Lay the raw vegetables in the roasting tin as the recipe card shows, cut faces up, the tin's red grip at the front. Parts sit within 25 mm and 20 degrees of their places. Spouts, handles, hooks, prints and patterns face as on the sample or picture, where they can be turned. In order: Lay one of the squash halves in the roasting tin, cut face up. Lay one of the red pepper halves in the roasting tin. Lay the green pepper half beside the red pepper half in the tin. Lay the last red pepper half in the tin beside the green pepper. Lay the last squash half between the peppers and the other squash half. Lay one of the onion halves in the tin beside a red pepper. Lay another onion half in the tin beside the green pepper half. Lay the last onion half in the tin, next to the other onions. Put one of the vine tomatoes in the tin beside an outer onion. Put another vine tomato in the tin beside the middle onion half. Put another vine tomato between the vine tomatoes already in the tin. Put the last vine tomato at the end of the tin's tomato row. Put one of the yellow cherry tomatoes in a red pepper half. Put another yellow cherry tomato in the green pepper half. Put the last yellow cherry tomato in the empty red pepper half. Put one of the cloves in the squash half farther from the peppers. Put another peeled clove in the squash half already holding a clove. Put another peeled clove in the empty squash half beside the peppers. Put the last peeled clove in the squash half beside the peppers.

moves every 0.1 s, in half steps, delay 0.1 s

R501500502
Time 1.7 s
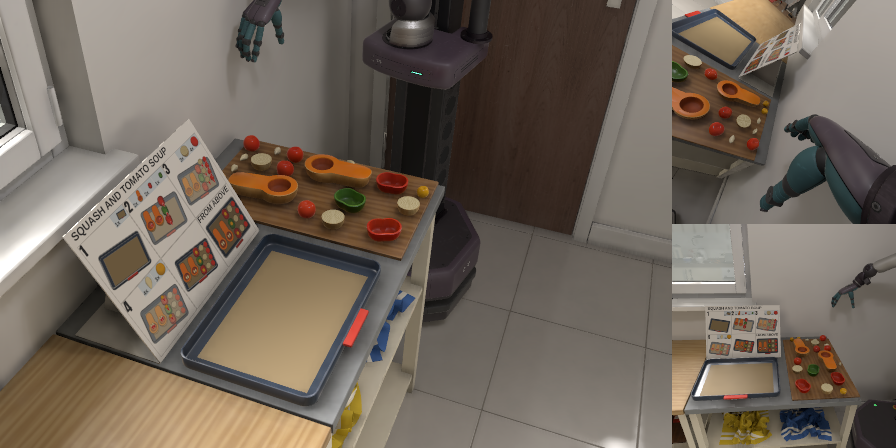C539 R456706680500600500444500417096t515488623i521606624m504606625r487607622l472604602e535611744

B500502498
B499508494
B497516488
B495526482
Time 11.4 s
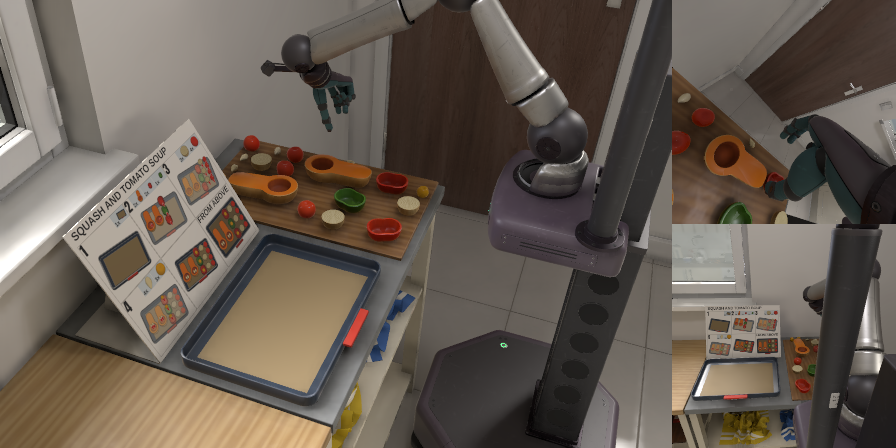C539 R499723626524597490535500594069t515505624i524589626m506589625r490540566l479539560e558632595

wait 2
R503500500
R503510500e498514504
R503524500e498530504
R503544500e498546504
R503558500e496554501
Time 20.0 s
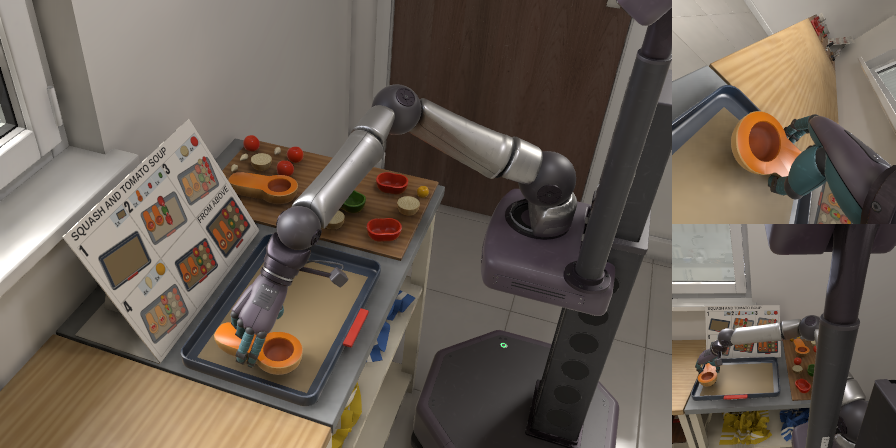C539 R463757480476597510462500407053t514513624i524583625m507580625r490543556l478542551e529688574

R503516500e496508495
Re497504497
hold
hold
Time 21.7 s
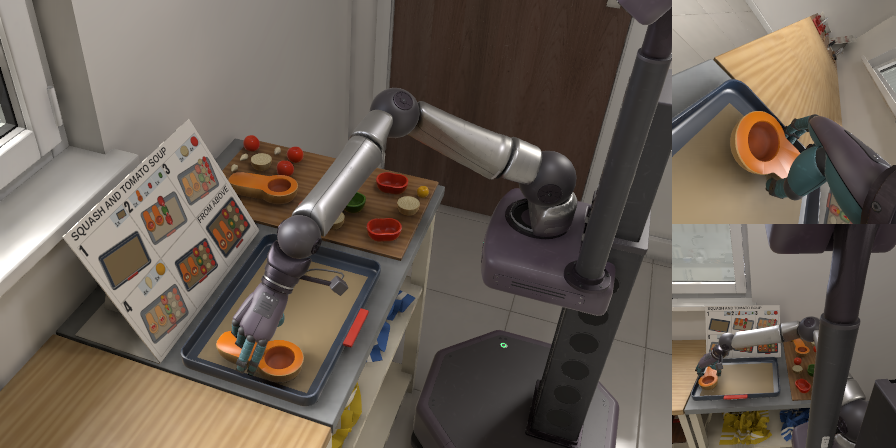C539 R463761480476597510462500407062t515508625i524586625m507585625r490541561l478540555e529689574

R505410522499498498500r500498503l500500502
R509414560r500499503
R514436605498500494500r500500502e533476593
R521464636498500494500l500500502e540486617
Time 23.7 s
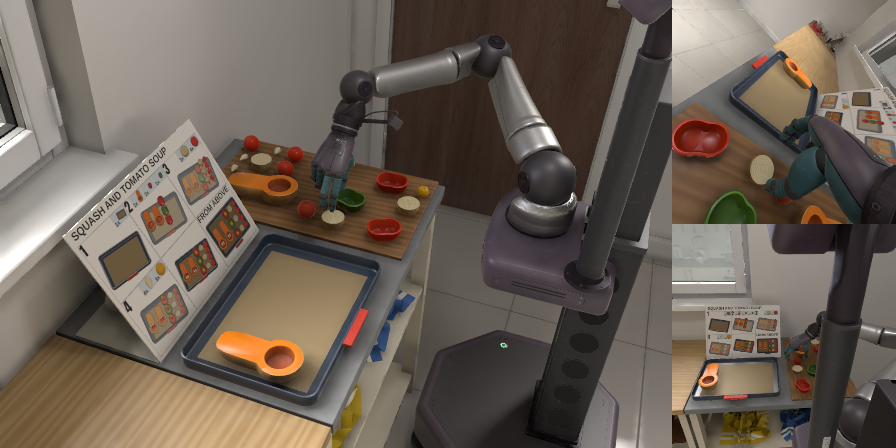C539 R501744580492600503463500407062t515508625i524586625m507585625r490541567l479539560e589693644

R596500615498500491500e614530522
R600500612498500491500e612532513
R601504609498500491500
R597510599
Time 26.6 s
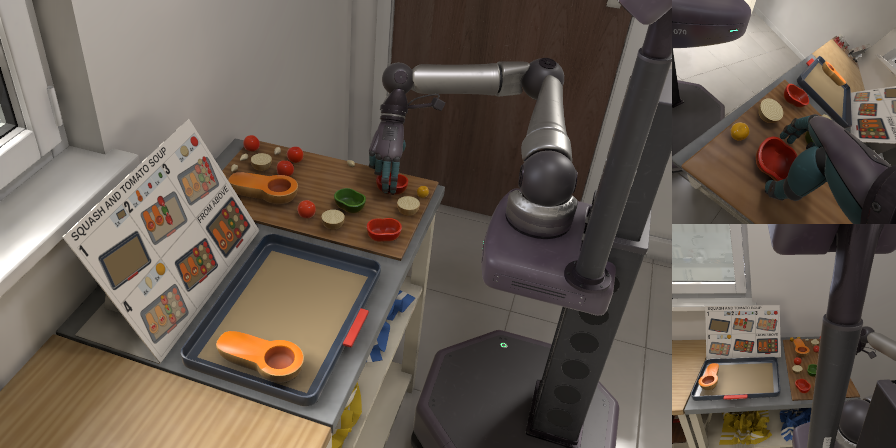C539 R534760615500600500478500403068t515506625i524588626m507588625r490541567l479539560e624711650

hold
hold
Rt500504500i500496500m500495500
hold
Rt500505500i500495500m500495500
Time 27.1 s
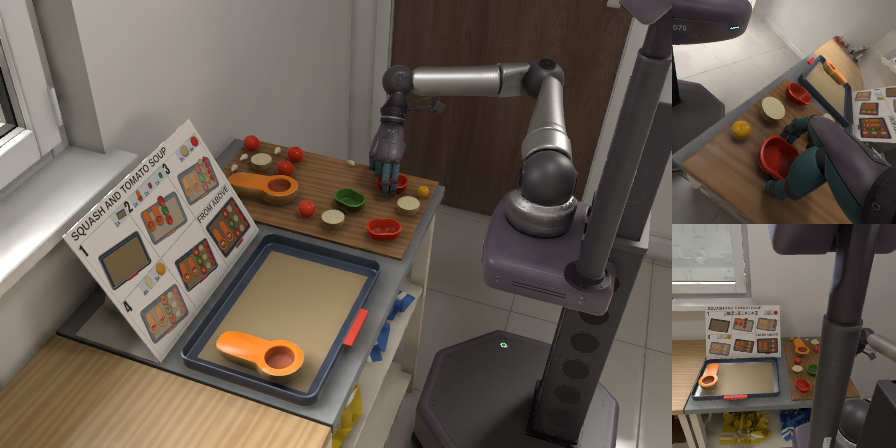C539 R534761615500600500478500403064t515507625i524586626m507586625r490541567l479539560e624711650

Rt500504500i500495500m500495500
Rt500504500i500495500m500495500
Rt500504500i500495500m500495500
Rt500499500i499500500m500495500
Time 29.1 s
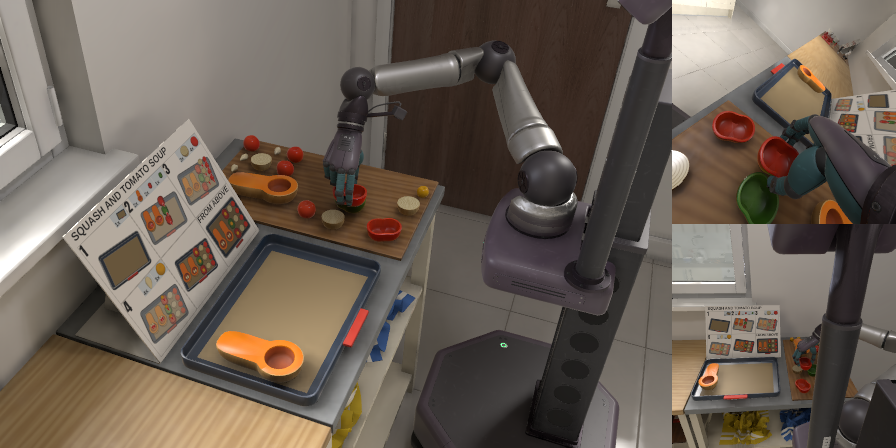C539 R503746580501600500472500404052t515512625i523580625m506578625r490541559l478541554e586697645

R400500380498506501500e373484444
R402500381500506503500e377488436
R402498381500506503500e382488426
R402500381500506503500e384494417
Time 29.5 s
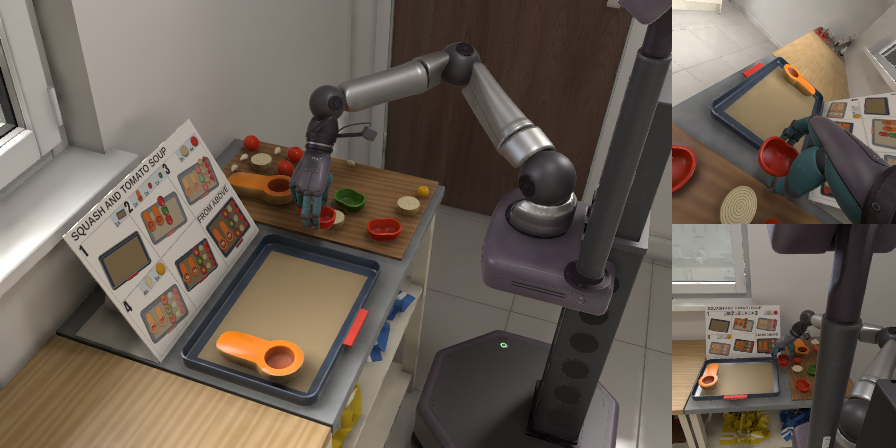C539 R486747559501600500468500405052t515512625i523580625m506578625r490541559l478541554e565694634

R400500383500508503500e388498409
R401502384e394506403
R408506389500506500500e403514401
R417514400500506500500
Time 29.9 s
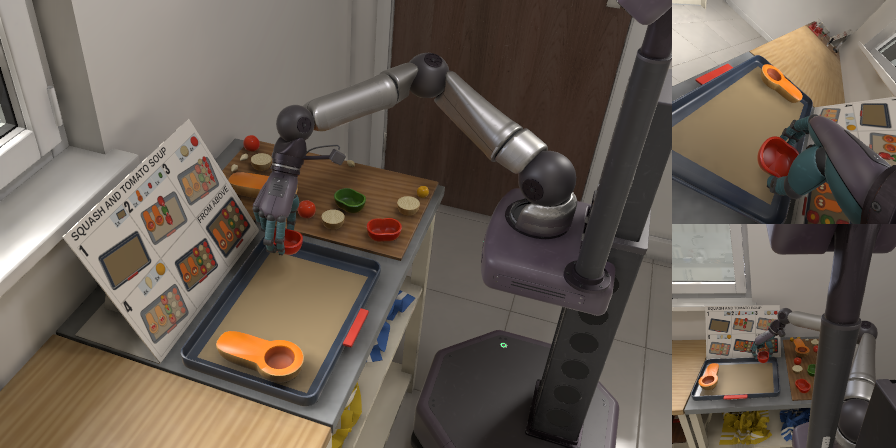C539 R468747539500600500465500406052t515512625i523580625m506578625r490541559l478541554e546694618

R437522425
R459526454500504503500
R481520480
hold
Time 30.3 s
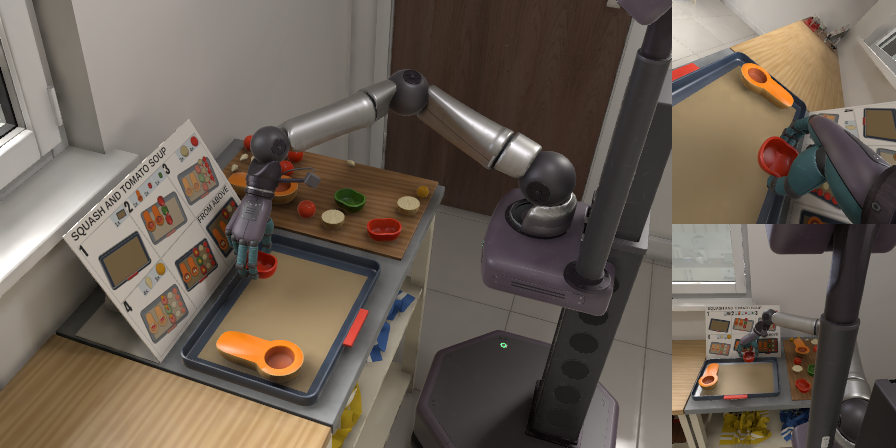C539 R459751528501600500463500407052t515512625i523580625m506578625r490541559l478541554e538697608

R500502500
hold
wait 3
R504496505
hold
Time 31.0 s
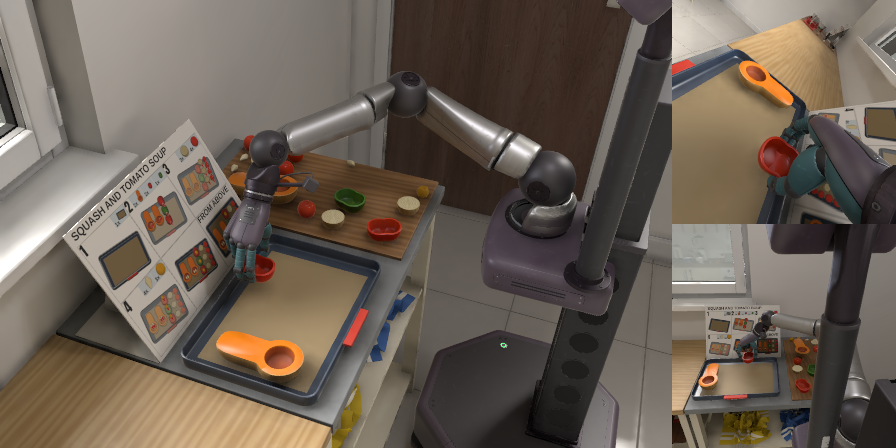C539 R459752528500600500463500407052t515512625i523580625m506578625r490541559l478541554e537697608

hold
hold
hold
R503514500
R503530500
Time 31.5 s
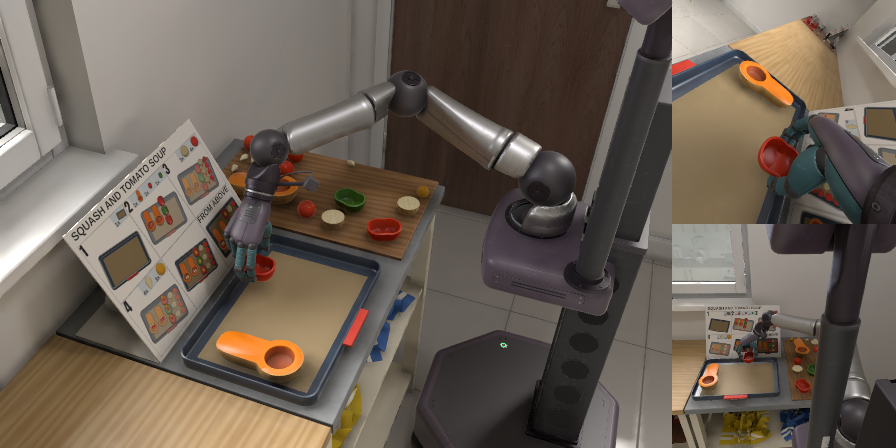C539 R459752528500600500463500407052t515512625i523580625m506578625r490541559l478541554e538697608

R503546500
R503548500
R503542500
R503532500
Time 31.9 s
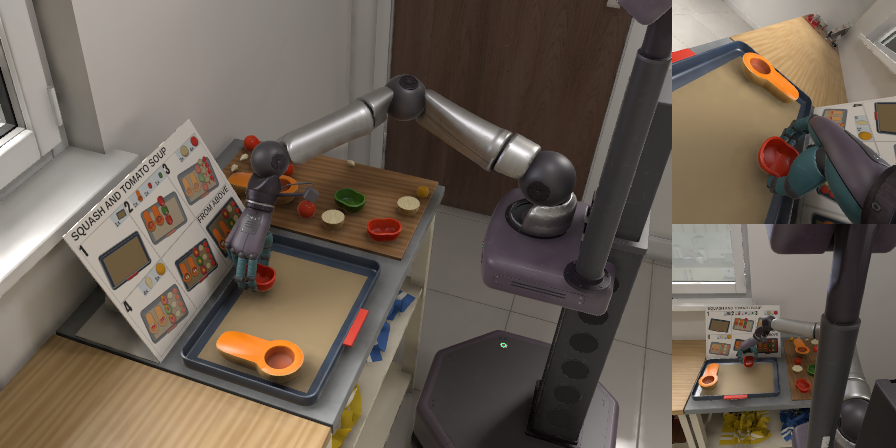C539 R459759528500600500463500407052t515512625i523580625m506578625r490541559l478541554e537700608

R503518500
hold
hold
hold
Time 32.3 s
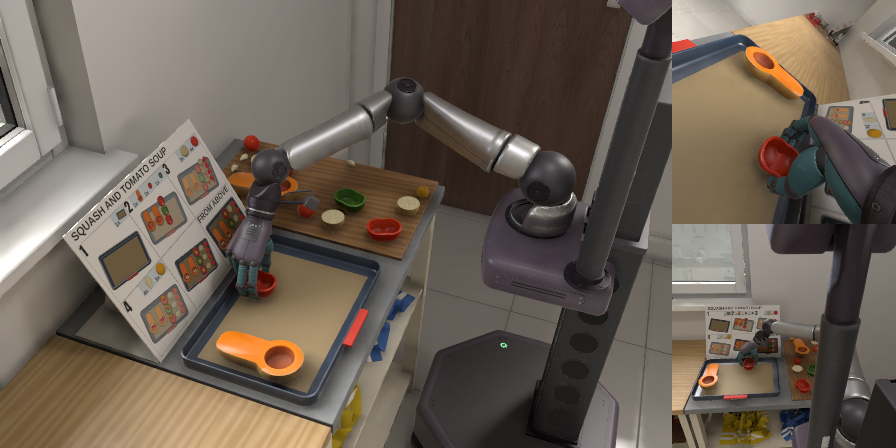C539 R459762528500600500463500407052t515512625i523580625m506578625r490541559l478541554e537702609

Rt500505500i500498500
Rt500502500i500499500m500499500
Rt500499500i500501500m500501500
Rt500497500i500503500m500503500
Rt500497500i500503500m500503500
hold
R501496502t501500500i500502500m500503500r500500502l500500502
R501482502t500501500i500501500e500502500
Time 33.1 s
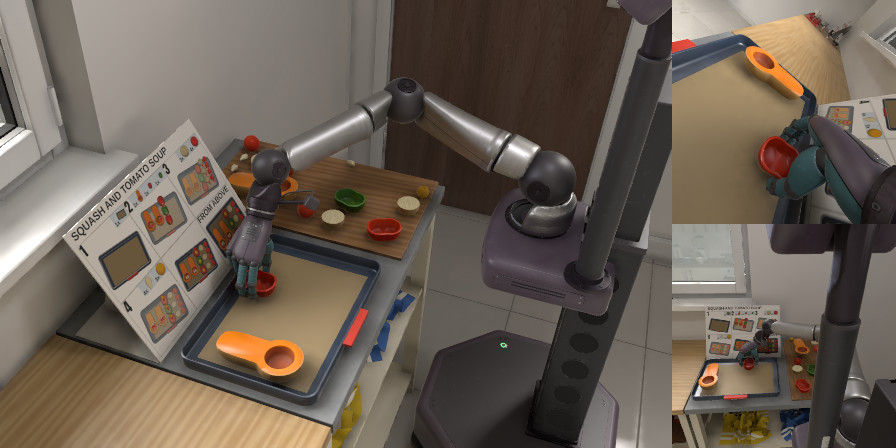C539 R459762528500600500463500407058t515509625i523583625m506582625r490541559l478541554e537702609

R504462505l500500503
R515436518500502500500r500500502
R528420540500504500500
R550428570500508500500r499500502l500500501
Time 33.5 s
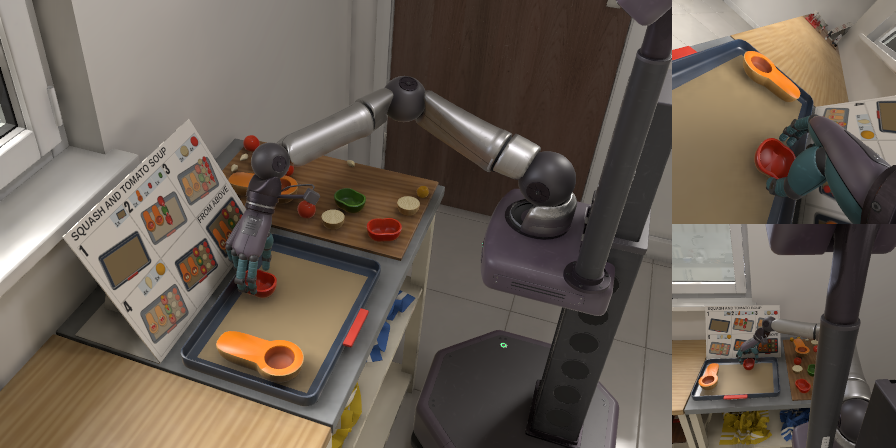C539 R460756530500600500462500407059t515510625i523584625m506584625r490541562l478541557e539698611

R568448597500512500500r499500502l500500501e582460583
R581472617500516500500e602470598
R588488625500516500500r500500502l500499501e612478597
R588496625500516500500e618482589
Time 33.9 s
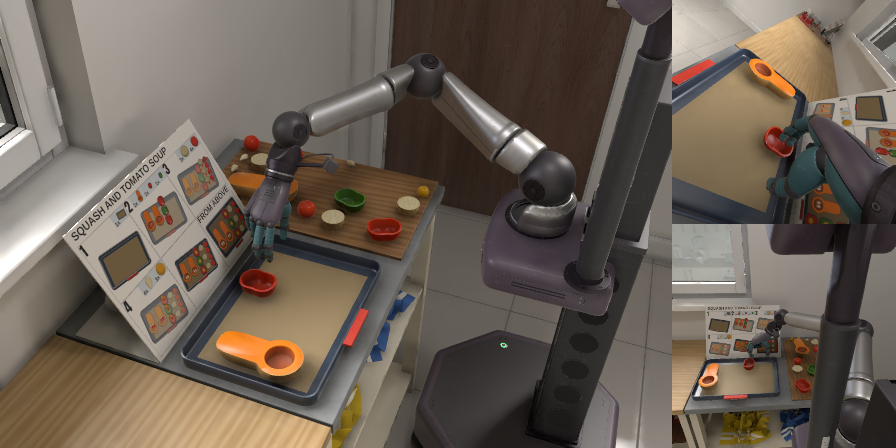C539 R470748544500600500457500410059t515510625i523584625m506584625r490541564l478541558e550692622

R589498623499514498500e620488579
R588498625499516498500r500499501l501499501e626494570
R588500625500514497500e628496560
R588500625502516499500e631502552
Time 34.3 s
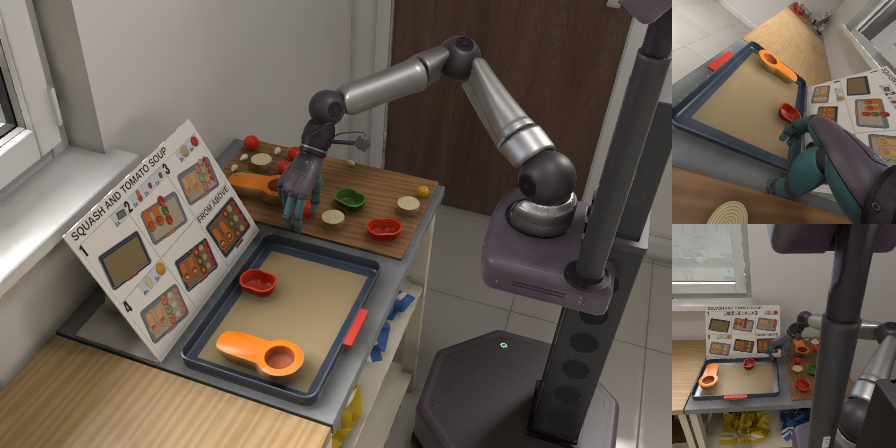C539 R485747565499600499448499414059t515510625i523583625m506584625r490541565l478539559e572689636

R586500623502514499500e629506543
R583502616500514500500e625512534
R574504605500512500500e611514525
R558508579500510500500e585514515
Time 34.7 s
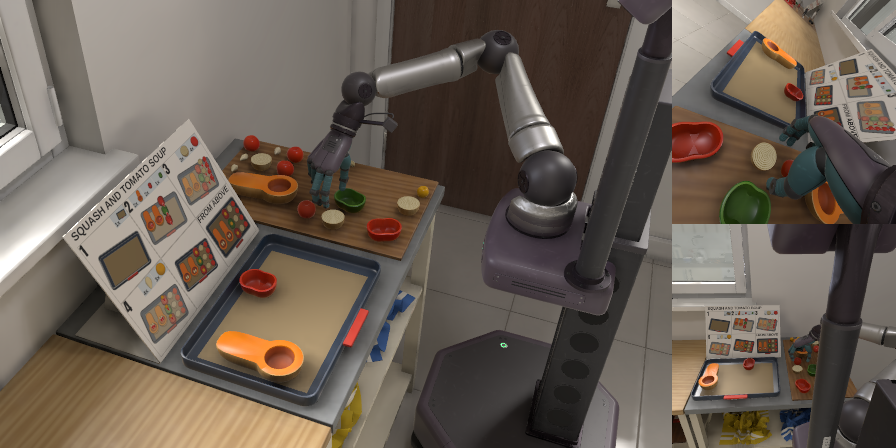C539 R501747589499600500440499420059t515510625i523583625m506584625r490540566l479539560e600691645

R540512555502508499500e556512508
R521510529e528504503
Re508502501
hold
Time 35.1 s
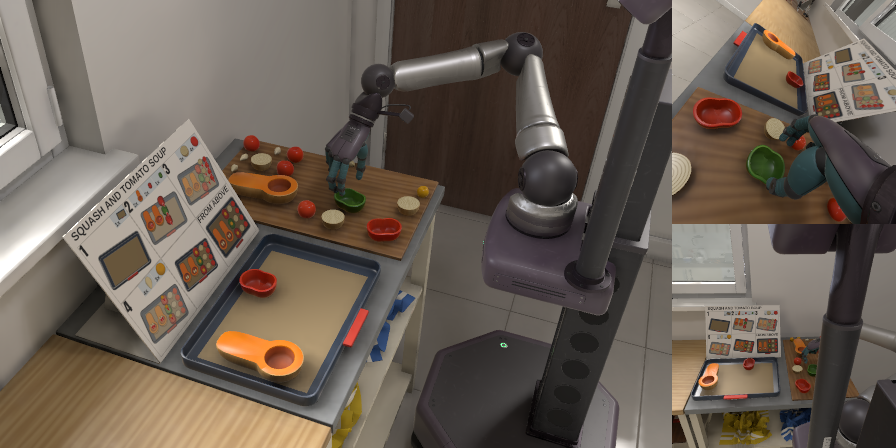C539 R508749598500600500437500423059t515510625i523583625m506584625r490540566l479539560e607692646

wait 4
R500498497
hold
hold
R501514494500504500500t500497500i500503500m500503500
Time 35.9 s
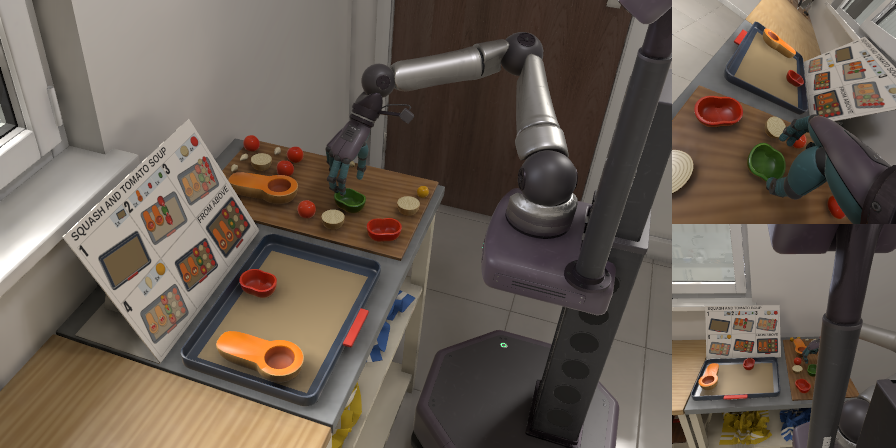C539 R508749598500600500437500423059t515510625i523584625m506584625r490540566l479539560e607692646

R499530493500508500500
R499546493i500503500
R500550497
R502546499498502501500
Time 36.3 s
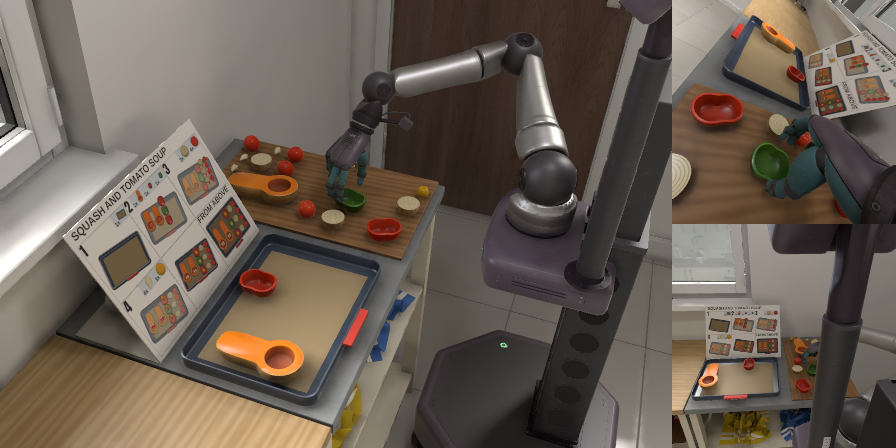C539 R507755597500600500434500425064t515507625i523586625m506587625r490540566l479539560e607692646

R502536499
R502522499
hold
R502502499
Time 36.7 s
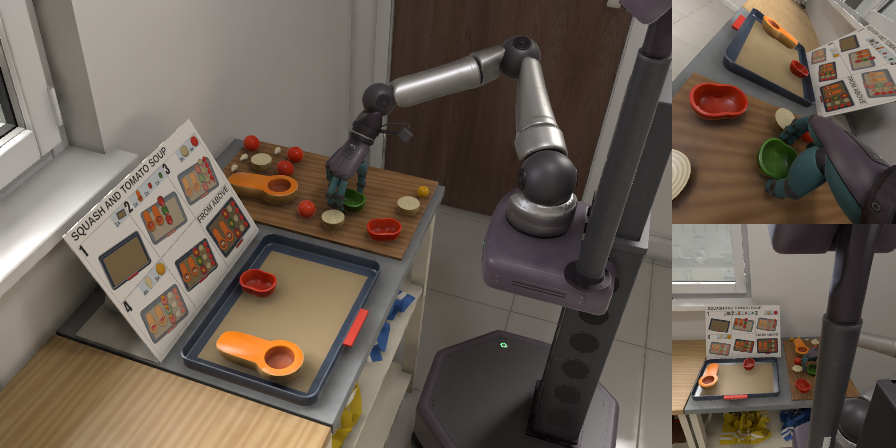C539 R507761597500600500434499425065t515507625i523587625m506587625r490540566l479539560e606695647

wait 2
Rt500504500i500495500m500495500
hold
Rm500495500
Rt500503500i500495500m500495500
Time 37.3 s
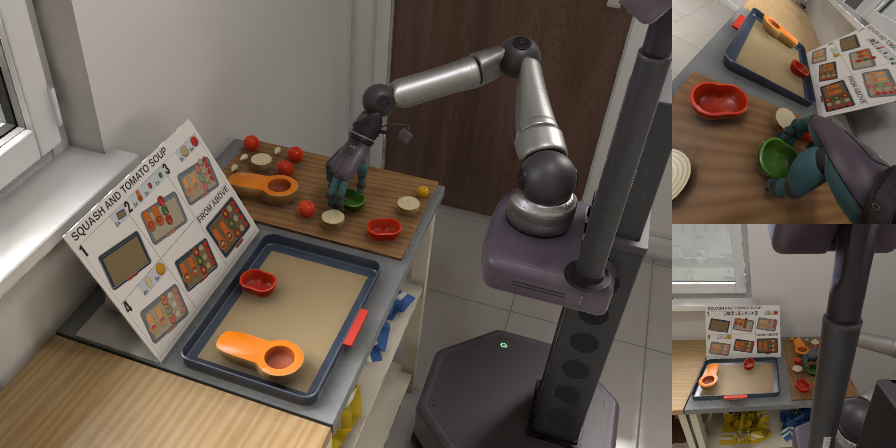C539 R507761597500600500434499425058t515510625i523583625m506582625r490540566l479539560e606695647

Rt500503500i500495500m500495500
Rt500503500i500495500m500499500
Rt500500499i500499500
Rt500505500i500499500m500498500r500500499l500500499
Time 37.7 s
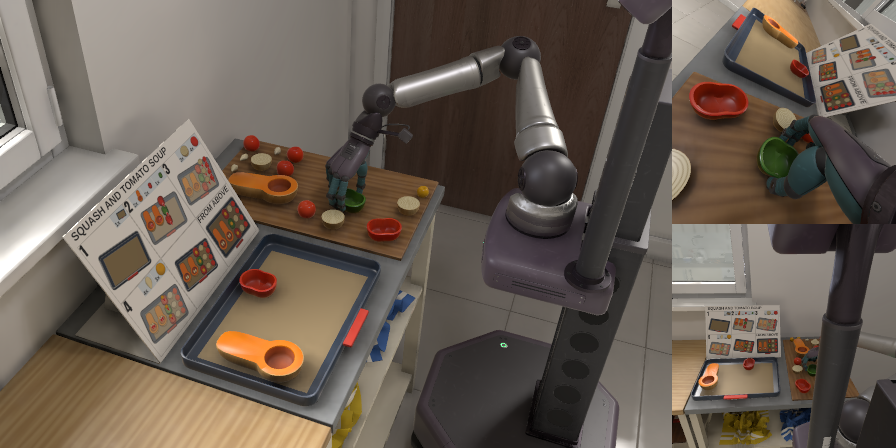C539 R507761597500600500434499425054t515511625i524579626m506580625r490540566l479539560e606695647

R502490499r500500497l501500497
R502476499t501507500i500497500m500496500
R497454487500498500500i500496499m500496499r500500497
R488432466502494499500r500500497l500500498e478474489
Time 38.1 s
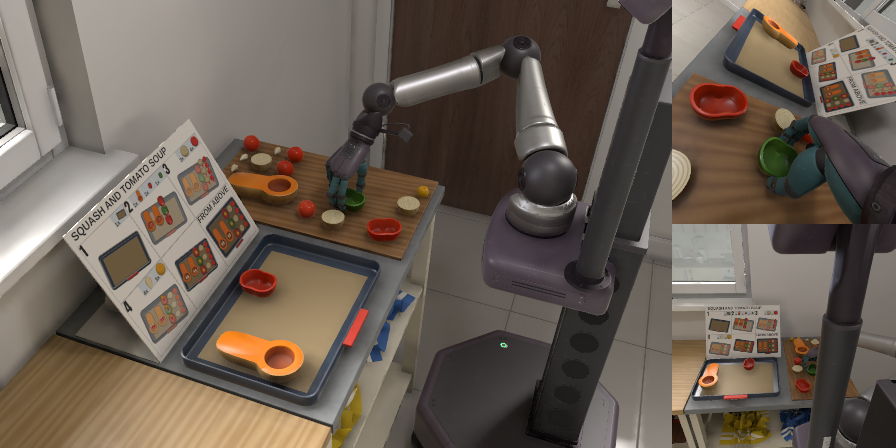C539 R507759597500600500434499425053t515511625i524579626m506580626r490540564l479539557e606695647

R476428434500490500500t500506499m500496499l500501498
R464442400500486500500i500497500r500501498
R458464377500484500500
R452482363500484500500r500501498l500501499e388472465
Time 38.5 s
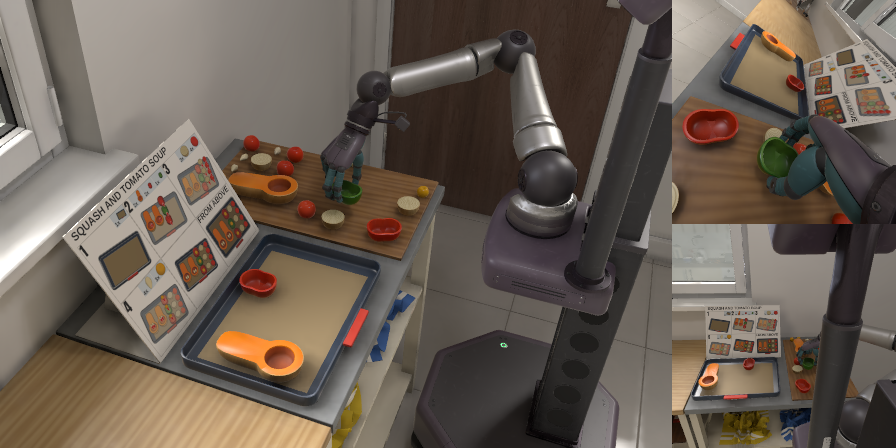C539 R503748586500600500438500421052t515512624i524578625m506578625r490541561l479540555e596688644

R452492361500484500500e387480461
R452496361500484500500e381488453
R452498361500482500500
R452498361500482500500
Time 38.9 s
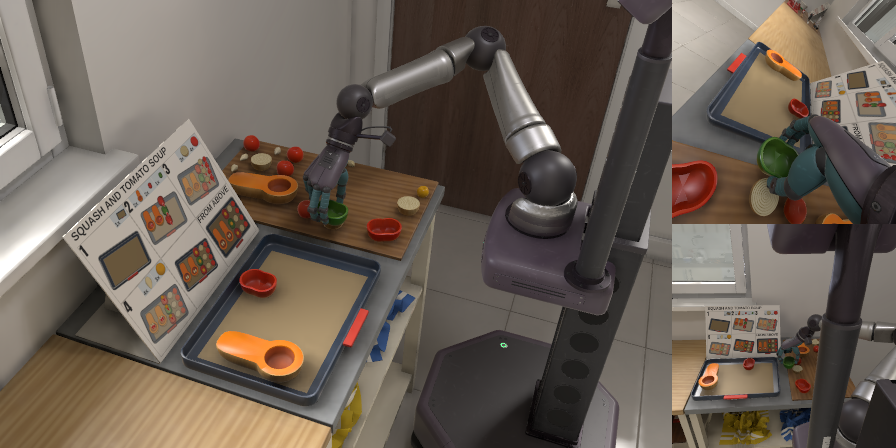C539 R494747562501600500446500416052t515512624i524578625m506578625r490541559l478541554e575685636

R452500361498482501500
R453500362500484503500e391504422
R454504366500484503500e397514419
R458510377498486501500e405520420
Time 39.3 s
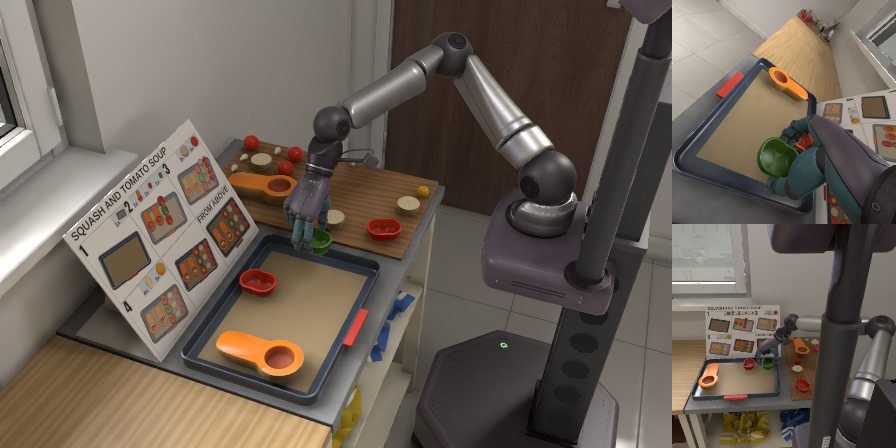C539 R486747541501600500455500411052t515512624i524578625m506578625r490541559l478541554e560684626

R467518400500488500500e423522432
R478524433500490500500
R489522462
R496514485
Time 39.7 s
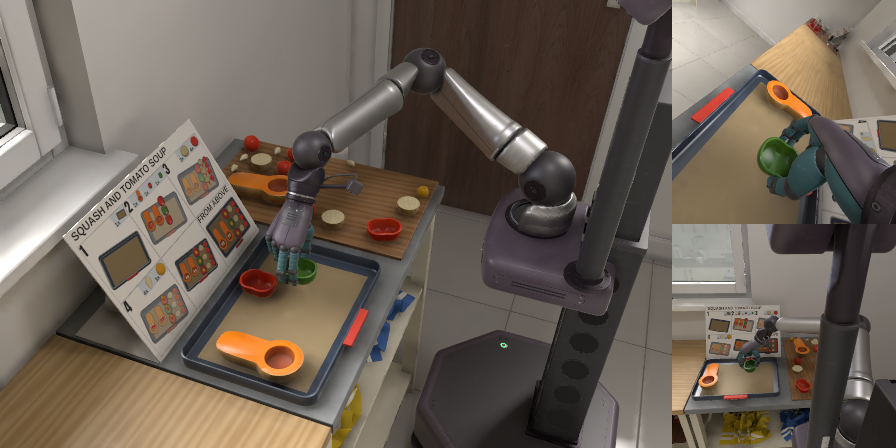C539 R480750522501600500462501408052t515512624i524578625m506578625r490541559l478541554e546688614

hold
hold
hold
hold
hold
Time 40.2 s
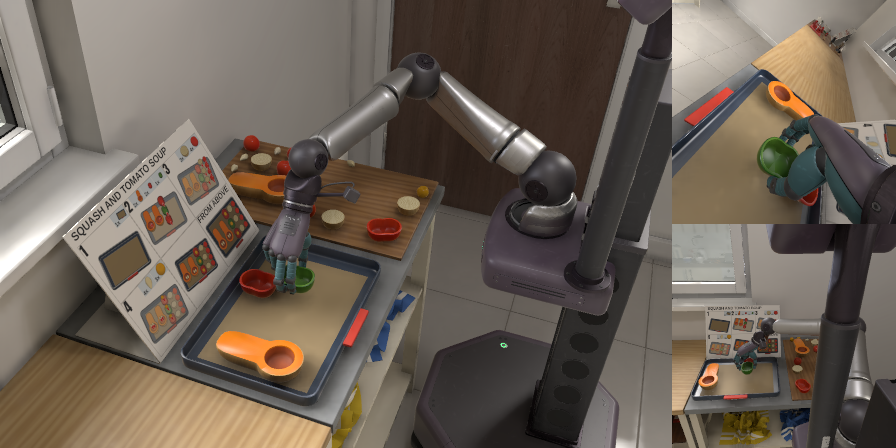C539 R479752520501600500463500407052t515512624i524578625m506578625r490541559l478541554e544689613

hold
R503496503
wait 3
R504514502
R504530502500500503500
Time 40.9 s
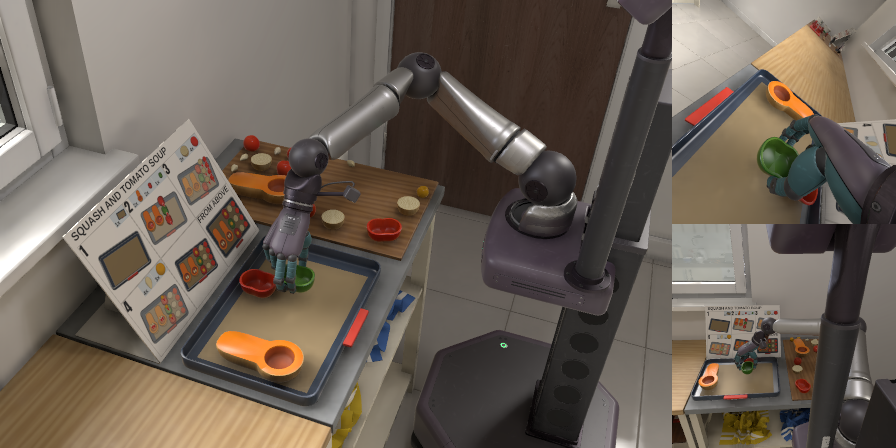C539 R479752521501600500463500407052t515512624i524578625m506578625r490541559l478541554e544689613

R504544502
R503548500
R503542500
R501532502
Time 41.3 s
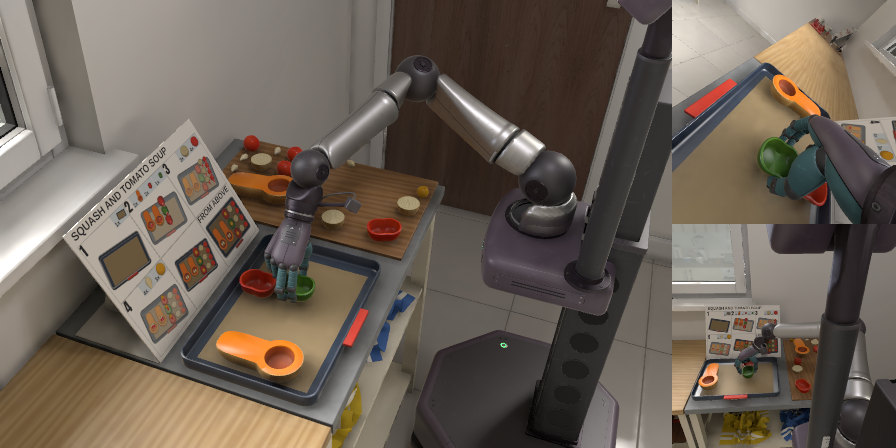C539 R479759521500600500463500407052t515512624i524578625m506578625r490541559l478541554e544691613

R501518502
hold
R503500500
hold
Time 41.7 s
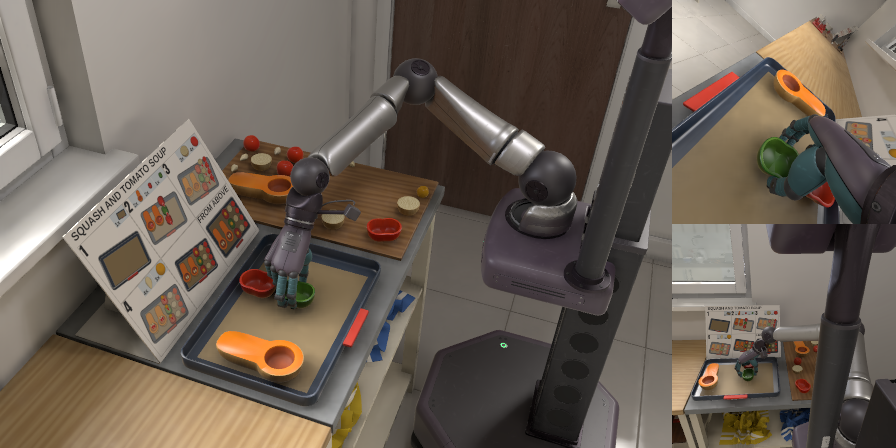C539 R479762521500600500463500407052t515512624i524578625m506578625r490541559l478541554e543693613

hold
Rt500503500i500499500m500498500
Rt500499500i500499500m500499500
Rt500498500i500502500m500502500
Rt500496500i500504500m500504500
hold
Rt500499500i500504500m500504500
Rt500501500m500502500r500500502l500500502
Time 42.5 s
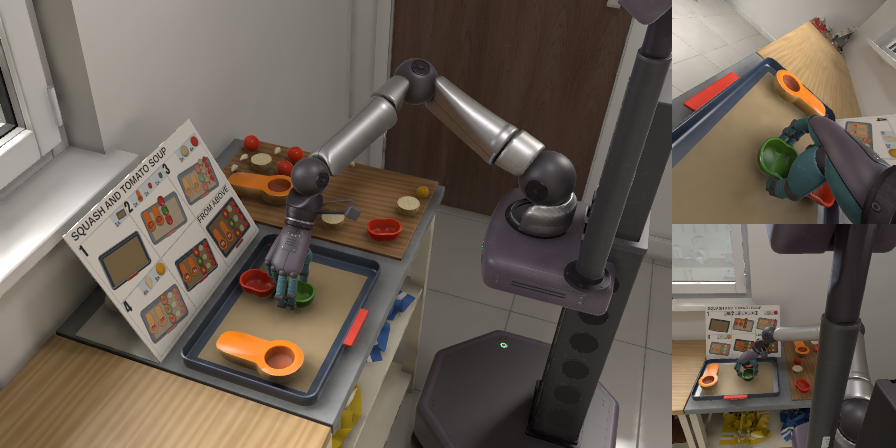C539 R479762521500600500463500407059t515508624i524582625m506582625r490541559l478541554e543693613

Rt500502500
R503490500
R503476500r500500502l500500502
R510452510500496500500
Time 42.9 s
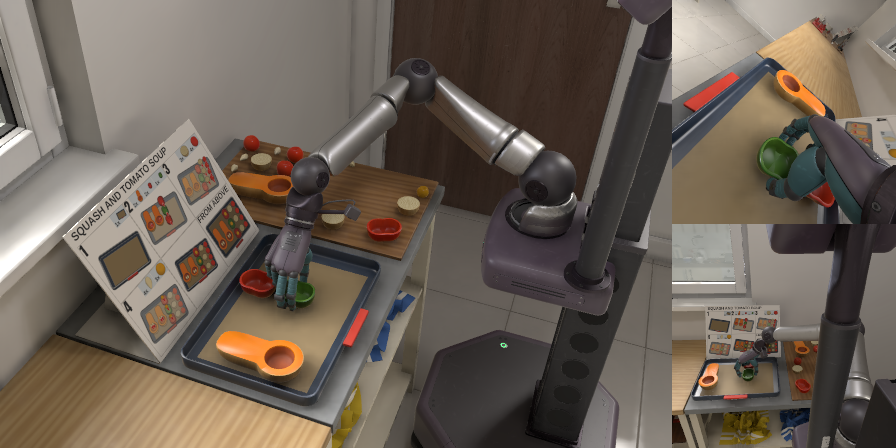C539 R479762521500600500463500407060t515509624i524584625m506584625r490541561l478541556e543693613

R523430525500492500500r500500502e525486524
R545424548500486500500r500500502l500500501
R570436575499482498500r500500502
R588458593499478498500r500500502
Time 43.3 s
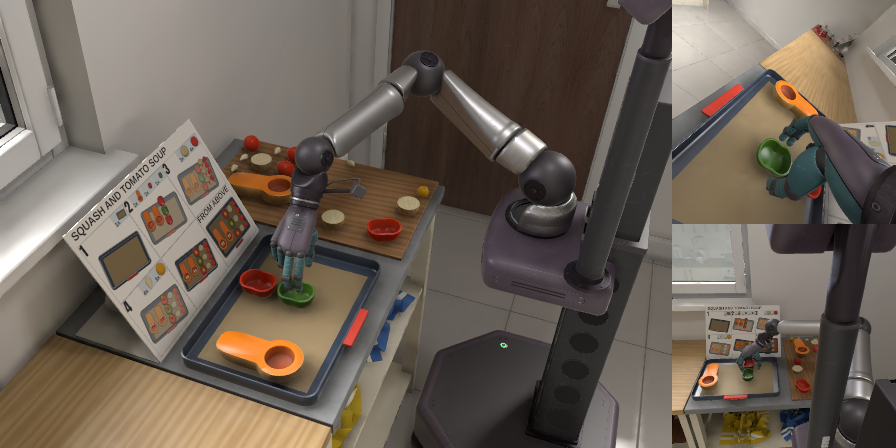C539 R484751525499600500468500405059t515509624i524584625m506584625r490541564l478541557e547690617

R600478604499476498500l501500501e591516588
R602492608500474500500r500499501e597524586
R602498608502474499500r500499501l501499501e600530580
R602500608502476499500e605534574
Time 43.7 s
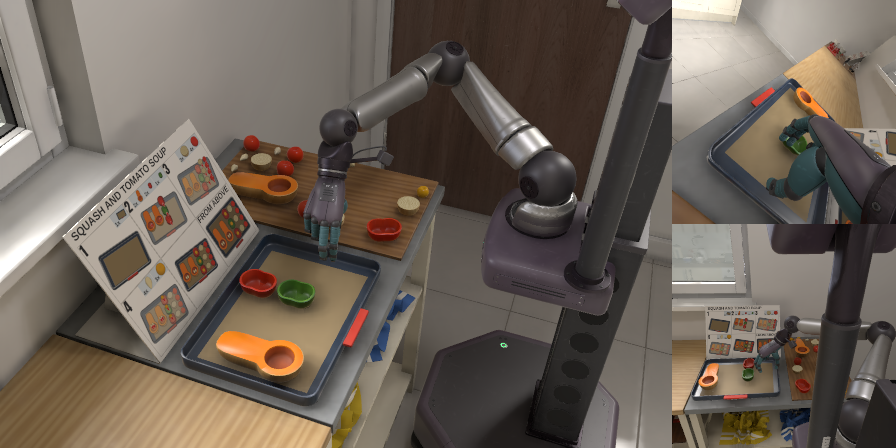C539 R500747543499600500481499402059t515509624i524584625m506584625r490541565l479540558e562691631

R602500608500476497500e607538567
R600502604500476497500l500499501e608538558
R593506597500478497500e604536547
R578508578500480500500
